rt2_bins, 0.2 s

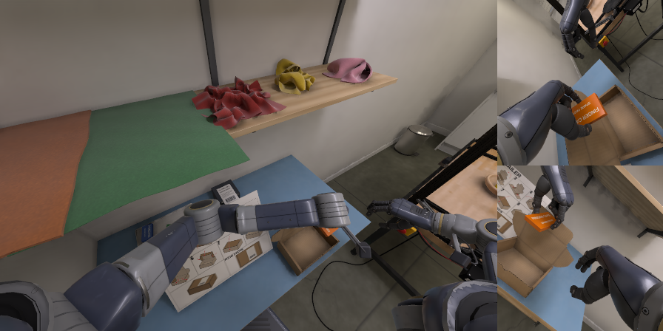R 390 -452 1049, 28 26 -93, 69 62 38, 36, tips 14 21 124, 23 72 125, 7 72 125, -10 40 66, -21 39 59. L 380 -261 1062, 17 11 -98, -52 85 1, 32, tips 14 -13 124, 15 -75 125, 6 -45 62, -10 -43 56, -22 -41 51. Base. Head 0 45. Camera 114 -4 1592, 71 0 -71, 0 -100 0

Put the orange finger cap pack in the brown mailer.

0 128 128 128 128 128 128 160 128 128 128 128 128 128 128 128 128 128 128 128 128 128 128 128 127 92 128 127 128 211 128 128 128 128 128 128 128 128 128 128 128 128 128 128 128 128 128 128 128 128
